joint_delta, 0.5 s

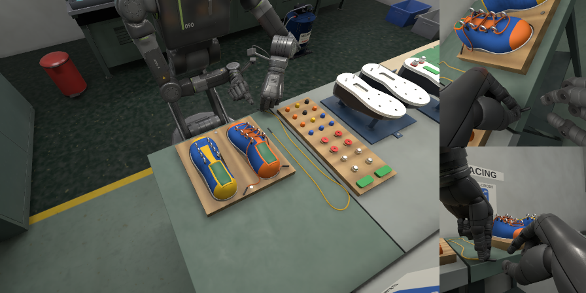R joints 18 -4 -82 90 -86 -102 120, 371 77 16, 92 5 -38, 32 -64 70, 4, tips 15 33 124, 16 60 126, 7 44 74, -10 40 66, -21 39 59. L joints 33 32 -33 120 46 -82 11, 427 99 16, -5 -7 -100, -76 65 -1, 0, tips 13 -42 125, 17 -51 125, 6 -44 66, -10 -42 58, -21 -40 53. Torso joints 238. Base. Camera 928 -312 604, -56 24 -80, 45 89 -4

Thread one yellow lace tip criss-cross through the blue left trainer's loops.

R558486493436561496548501t500500500i499501500m500500500r500500500l500500500 L498500499499499501499500t503492498i501508497m500500500r500500500l500500501
